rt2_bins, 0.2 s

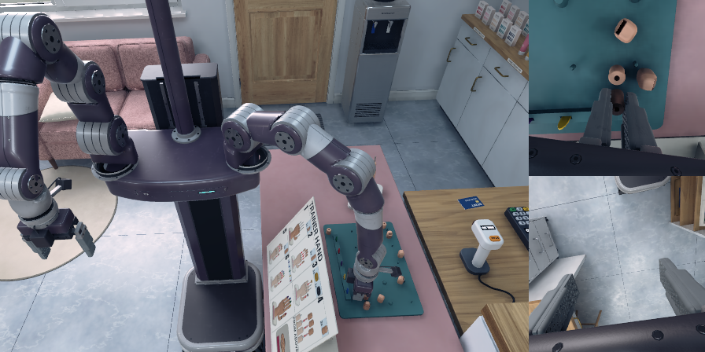R 343 -230 409, 0 0 -100, 0 100 0, 94. L 300 507 39, 0 -1 -100, 97 -25 0, 16. Base. Camera 834 220 1105, -71 1 -70, 4 100 -3

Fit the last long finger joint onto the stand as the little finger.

0 128 128 128 128 128 128 0 127 129 141 128 128 128 254 128 128 128
